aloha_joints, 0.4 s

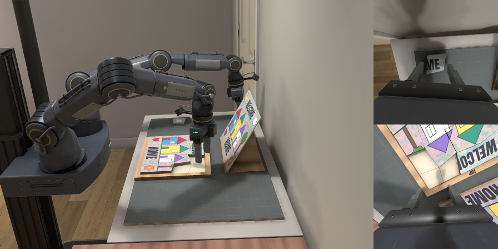R joints 13 52 35 81 -50 70 -118, 545 -143 75, -3 1 -100, 41 91 0, 67. L joints 7 75 -5 18 -12 76 -16, 728 301 48, 15 -2 -99, -16 -99 0, 60. Torso joints 506. Base. Camera 535 -1330 697, -3 92 -39, 100 1 -6
[0.122, 1.315, -0.095, 0.315, -0.216, 1.318, -0.286, 0.55, 0.219, 0.911, 0.615, 1.409, -0.870, 1.215, -2.056, 0.61, 0.506, 0.000, 0.000, 0.000]

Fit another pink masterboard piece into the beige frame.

[0.122, 1.314, -0.095, 0.317, -0.216, 1.317, -0.285, 0.55, 0.307, 0.946, 0.555, 1.140, -0.833, 1.290, -2.127, 0.61, 0.506, 0.000, 0.000, 0.000]
